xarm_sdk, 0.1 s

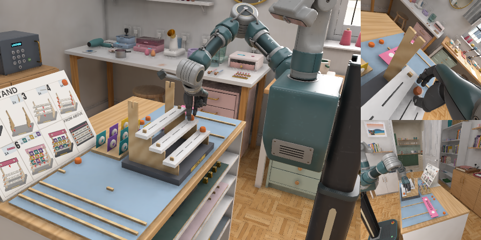R 430 -121 136, 1 -3 -100, 21 -98 3, 31, tips 14 24 124, 24 70 125, 6 70 125, -10 41 62, -22 40 56. Base. Camera -57 938 624, 41 -82 -40, -89 -46 4
arm.set_servo_cartesian([429.8, -120.5, 136.3, 178.4, -0.1, 12.1])
arm.set_gripper_position(271)
arm.move_thumb(14.4, 24.1, 124.0)
arm.move_index(23.8, 69.6, 125.2)
arm.move_middle(5.8, 69.9, 125.4)
arm.move_ring(-10.3, 41.2, 62.5)
arm.move_little(-21.6, 39.6, 56.2)
base.move(0.0, 0.0, 0.0)

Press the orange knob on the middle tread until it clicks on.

arm.set_servo_cartesian([430.4, -125.6, 148.8, 178.4, 0.0, 12.0])
arm.move_thumb(14.6, 24.0, 124.0)
arm.move_index(23.8, 69.6, 125.1)
arm.move_middle(5.8, 70.0, 125.4)
arm.move_ring(-10.3, 41.2, 64.5)
arm.move_little(-21.6, 39.5, 57.8)
base.move(0.0, -0.1, 0.0)
